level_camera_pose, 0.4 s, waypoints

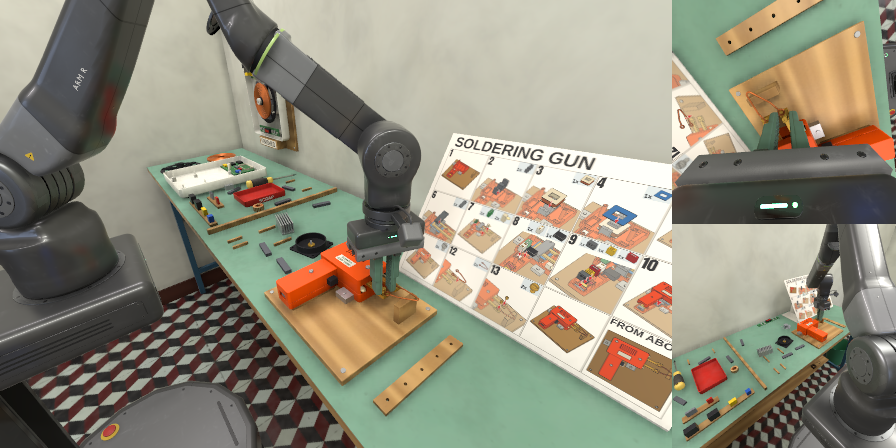R 63 336 411, 0 100 0, -96 0 -29, 14. Base. Camera 402, -3 47 88, 100 5 0
R516584353500600500404500471014 B500500500

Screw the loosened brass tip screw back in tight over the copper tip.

R516584353499600500416499553014
